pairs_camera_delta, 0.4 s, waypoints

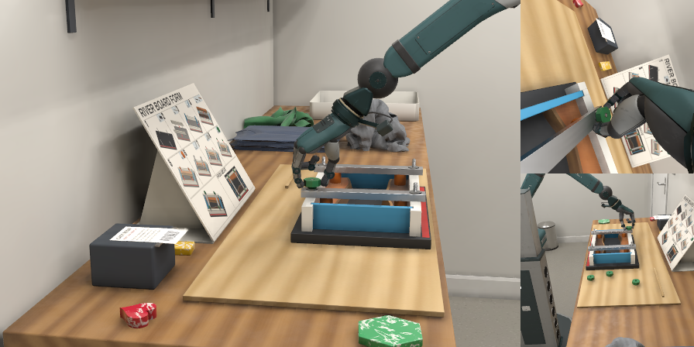R 103 14 1467, -5 87 50, -97 6 -21, 19, tips 15 23 125, 16 71 125, 6 43 74. Base. Camera 462, -1 -97 -23

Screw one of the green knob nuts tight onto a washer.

position x=-1 y=+0 z=+1 grip=-19 thumb thumb_x=+3 thumb_y=+33 thumb_z=-11 index index_x=+4 index_y=-33 index_z=-12 middle middle_x=+0 middle_y=+0 middle_z=-3 | base forward=+0 left=+0 turn_left=+0.0
